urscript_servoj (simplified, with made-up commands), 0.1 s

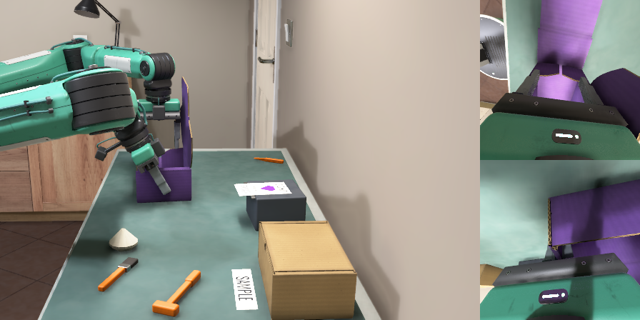R joints 107 28 -109 114 71 -76 97, 582 -81 48, 46 -6 -88, 12 99 -1, 8. L joints 101 31 -94 94 100 -92 -35, 604 121 100, 0 0 -100, 99 -13 0, 82. Torso joints 468. Base. Camera 359 -1394 518, 29 91 -29, 96 -29 2
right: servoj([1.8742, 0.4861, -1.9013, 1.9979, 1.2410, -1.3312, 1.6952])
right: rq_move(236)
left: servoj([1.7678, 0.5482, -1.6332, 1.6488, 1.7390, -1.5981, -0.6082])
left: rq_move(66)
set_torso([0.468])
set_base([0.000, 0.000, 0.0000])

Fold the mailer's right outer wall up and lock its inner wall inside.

right: servoj([1.8719, 0.4857, -1.9082, 1.9948, 1.2372, -1.3257, 1.6953])
right: rq_move(255)
left: servoj([1.7567, 0.5482, -1.6428, 1.6522, 1.7275, -1.5892, -0.6114])
left: rq_move(65)
set_torso([0.467])
set_base([0.000, 0.000, -0.0002])
